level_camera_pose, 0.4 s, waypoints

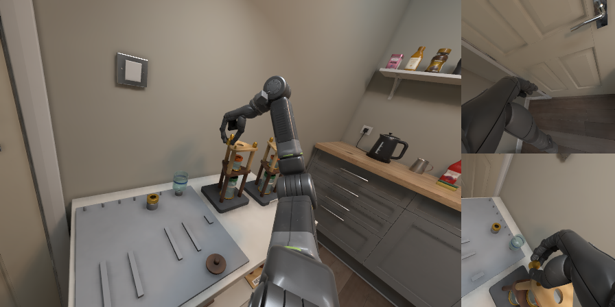R 41 190 586, 0 100 -1, -93 0 38, 9, tips 15 34 125, 23 59 125, 7 58 126, -10 42 56, -22 42 51. L -441 116 1, 0 100 0, 92 0 -38, 96, tips 15 12 123, 21 -106 124, 4 -106 125, -13 -107 122, -28 -104 102. Base. Head -68 17. Camera 498, 9 37 92, 97 -23 0
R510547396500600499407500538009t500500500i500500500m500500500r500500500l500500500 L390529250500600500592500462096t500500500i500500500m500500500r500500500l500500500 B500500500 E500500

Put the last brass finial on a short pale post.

R517546403500600500408500538000t501510497i499495498m500495498 E501500
